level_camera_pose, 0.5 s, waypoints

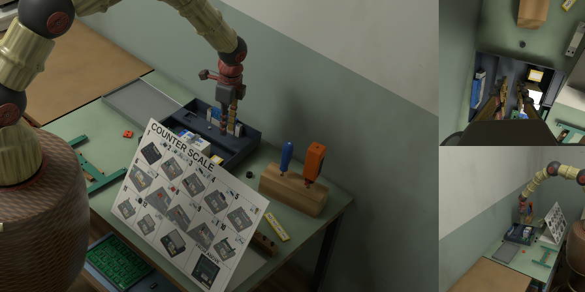R 113 1239 1500, 1 100 2, -37 2 -93, 20. Base. Camera 1367, 5 66 75, 100 -8 0
R528810625501600502463502407020 B500500500

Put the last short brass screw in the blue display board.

R541814579501600501459501409020
